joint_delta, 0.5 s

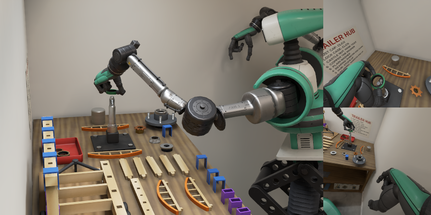R joints 82 110 -29 134 125 -75 26, 328 -262 1126, -6 25 -97, 97 25 1, 36, tips 15 11 125, 15 82 126, 7 44 74, -10 40 66, -22 39 59. L joints 87 48 -45 75 78 -78 23, 658 275 1054, -2 -37 -93, -100 5 0, 24, tips 16 -20 107, 17 -74 107, 6 -45 63, -10 -43 56, -22 -42 51. Torso joints 193. Base. Camera -154 1719 1541, 37 -88 -31, -92 -40 2

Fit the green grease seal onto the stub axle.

R500500500500500500500501t500500500i500500500m500500500r500500500l500500499 L406527504539495575492485t500494499i501505499m500500500r500500500l500500500 B500500500
